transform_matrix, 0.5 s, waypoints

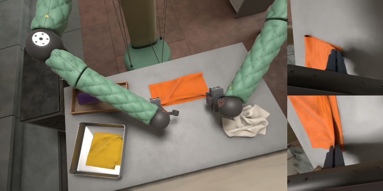R 777 -75 20, -57 3 -82, 82 -3 -57, 3. L 795 212 20, -57 3 -82, 82 -3 -57, 2. Base. Camera 1028 -109 830, -36 -2 -93, 21 97 -10
right matrix: 0.040 0.819 -0.572 0.777 0.999 -0.030 0.027 -0.075 0.005 -0.573 -0.820 0.020; gripper: 0.003
left matrix: 0.043 0.819 -0.572 0.795 0.999 -0.031 0.030 0.212 0.006 -0.572 -0.820 0.020; gripper: 0.002
base: 0.000 0.000 0.000

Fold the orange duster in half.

right matrix: 0.040 0.819 -0.572 0.777 0.999 -0.030 0.027 -0.082 0.005 -0.572 -0.820 0.038; gripper: 0.000
left matrix: 0.043 0.821 -0.569 0.795 0.999 -0.031 0.031 0.218 0.008 -0.570 -0.822 0.038; gripper: 0.000
base: 0.000 0.000 0.001
